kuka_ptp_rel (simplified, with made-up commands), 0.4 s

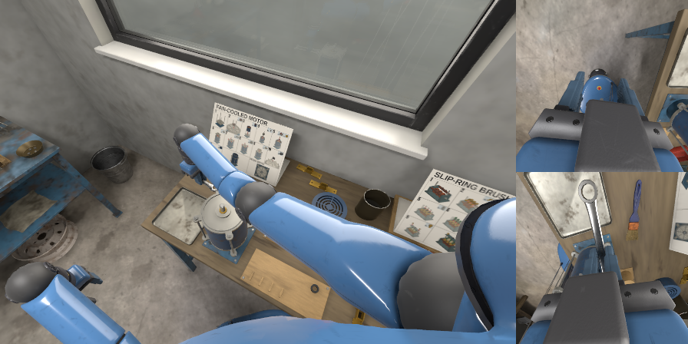R joints -28 52 41 1 -91 -15, 635 88 255, 1 1 -100, 69 -72 0, 13. L joints 42 -6 122 0 -107 0, 334 444 223, 13 12 -99, 67 -75 0, 58. Torso joints 835. Base. Head -13 53. Camera 104 -13 953, 59 -13 -80, -22 -98 0

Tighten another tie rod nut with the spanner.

R: PTP_REL {A1 0.39, A2 0.66, A3 -1.23, A4 -0.27, A5 0.44, A6 4.24}
R: GRIP(0.0)
L: PTP_REL {A1 0.02, A2 -0.05, A3 0.08, A4 0.01, A5 -0.01, A6 -0.02}
